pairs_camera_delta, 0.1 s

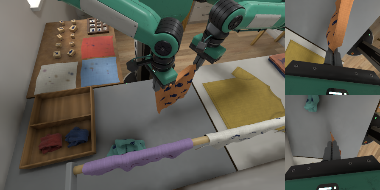R 52 -29 499, -3 52 85, -49 -75 44, 2. L 222 -115 559, -10 56 82, -60 -69 40, 2. Base. Camera 719, 3 -52 -85

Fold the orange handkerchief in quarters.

R: position x=+9 y=+16 z=-6 rotation rx=-0.4 ry=-4.7 rz=-7.5 grip=-2 | L: position x=-5 y=-4 z=+6 rotation rx=-0.3 ry=+0.0 rz=+0.8 grip=-2
